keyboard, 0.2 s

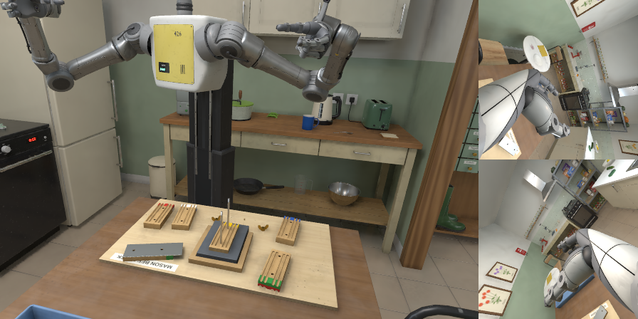R -571 -104 929, 80 3 -60, -60 18 -78, 104, tips 9 -10 133, 25 112 135, 7 113 135, -11 113 131. L 126 -38 765, -86 -3 -51, -45 -44 78, 49, tips 11 -6 134, 16 -95 136, 6 -47 80, -11 -43 72. Camera 1370, 1 35 94, 100 -4 0

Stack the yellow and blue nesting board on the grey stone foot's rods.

L> d19 f30 s14 i10 q3 j7 thumb 1 2 -1 index 0 -2 -2 middle 1 0 1
